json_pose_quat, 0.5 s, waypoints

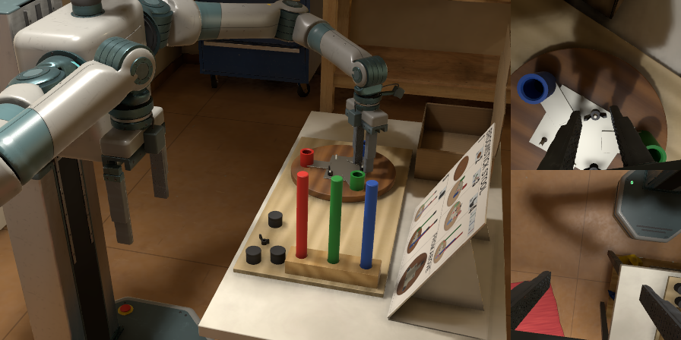R 331 -389 330, 0 0 -100, 2 100 0, 128. L 603 347 59, 0 0 -100, 64 -77 0, 42. Base. Camera 776 -1236 944, -25 83 -50, 96 27 -2
{"right": {"position": [0.331, -0.389, 0.330], "rotation": [0.001, 0.012, 1.000, 0.002], "gripper": 0.128}, "left": {"position": [0.603, 0.347, 0.059], "rotation": [0.002, -0.940, -0.340, 0.000], "gripper": 0.042}, "base": [0.000, 0.000, 0.000]}

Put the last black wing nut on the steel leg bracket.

{"right": {"position": [0.331, -0.390, 0.330]}, "left": {"position": [0.564, 0.263, 0.099], "rotation": [0.002, -0.921, -0.390, 0.001]}, "base": [0.000, 0.000, 0.001]}
